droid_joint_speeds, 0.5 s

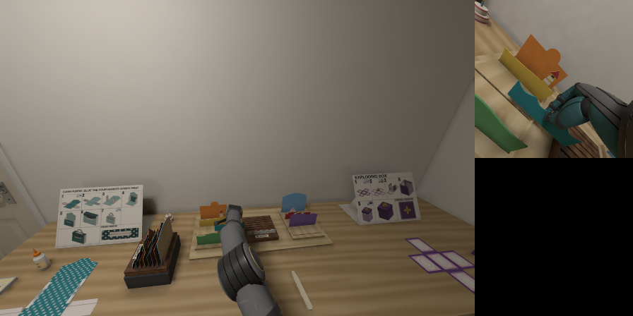R joints -35 57 -40 69 45 25 -13, 679 122 97, 8 1 -100, 100 0 8, 0, tips 13 35 104, 18 44 105, 3 45 104. Torso joints 534. Base. Camera 32 150 743, 92 -10 -38, -11 -99 0

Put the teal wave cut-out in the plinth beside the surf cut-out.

[0.66, -0.26, 0.43, 0.25, 0.26, -0.12, -0.84, 1.00, 0.000, 0.000, 0.000, 0.000, 0.000, 0.000, 0.000, 0.000, 0.000, 0.000, 0.000, 0.000, 0.000]
